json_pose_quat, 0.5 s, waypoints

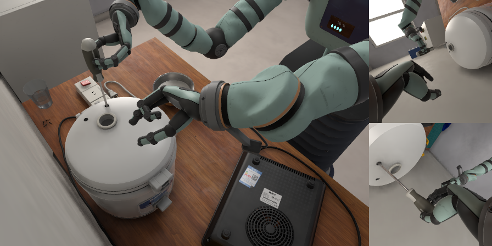R 681 -275 392, 100 4 -8, -5 100 -5, 23, tips 13 20 104, 19 57 105, 5 56 105. L 723 -46 427, 85 -25 -47, 28 96 0, 15, tips 13 -20 104, 13 -59 105, 5 -37 62. Camera 834 185 778, -39 -45 -80, -76 65 1
{"right": {"position": [0.681, -0.275, 0.392], "rotation": [0.679, -0.032, 0.733, -0.001], "gripper": 0.023, "thumb": [0.013, 0.020, 0.104], "index": [0.019, 0.057, 0.105], "middle": [0.005, 0.056, 0.105]}, "left": {"position": [0.723, -0.046, 0.427], "rotation": [0.510, 0.122, 0.848, -0.073], "gripper": 0.015, "thumb": [0.013, -0.020, 0.104], "index": [0.013, -0.059, 0.105], "middle": [0.005, -0.037, 0.062]}}

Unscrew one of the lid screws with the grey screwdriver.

{"right": {"position": [0.683, -0.273, 0.395], "rotation": [0.676, -0.031, 0.737, -0.006], "gripper": 0.008, "thumb": [0.016, 0.035, 0.100], "index": [0.019, 0.049, 0.103], "middle": [0.004, 0.049, 0.102]}, "left": {"position": [0.724, -0.046, 0.427], "index": [0.012, -0.059, 0.105], "middle": [0.005, -0.037, 0.063]}}
